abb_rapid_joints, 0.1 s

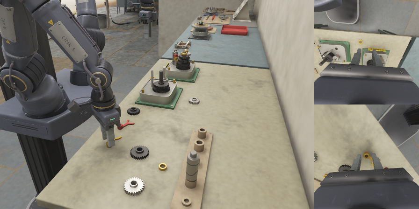R joints -7 24 -12 127 -29 32 -28, 349 -227 879, 0 1 -100, -77 64 0, 33. L joints -23 -14 -35 113 -29 76 -6, 285 375 1065, 0 0 -100, 1 100 0, 33. Torso joints 518. Base. Camera 679 -784 1358, -25 84 -49, 96 29 0
T_ROB_R: MoveAbsJ [-7.5,23.5,-11.9,127.0,-29.2,32.0,-28.2], vmax, fine, tool0;
T_ROB_R: g_MoveTo 33.4;
T_ROB_L: MoveAbsJ [-22.6,-14.4,-35.5,113.3,-28.8,75.6,-6.2], vmax, fine, tool0;
T_ROB_L: g_MoveTo 33.0;
Set_torso [517.8];
Set_base [0.0,0.0,0.0];

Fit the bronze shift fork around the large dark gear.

T_ROB_R: MoveAbsJ [-7.3,25.3,-12.4,127.0,-29.8,29.9,-27.6], vmax, fine, tool0;
